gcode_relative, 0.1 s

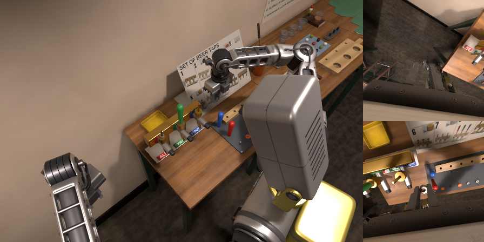R 412 -283 244, 1 0 -100, -24 -97 0, 18. L 460 315 353, 0 0 -100, 0 -100 0, 26. Base. Camera 119 333 1052, 35 -45 -82, -81 -59 -3

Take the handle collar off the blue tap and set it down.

T1 G91 G1 X-9.2 Y-11.1 Z-17.3 A0.0 B0.0 C0.0 S0.2
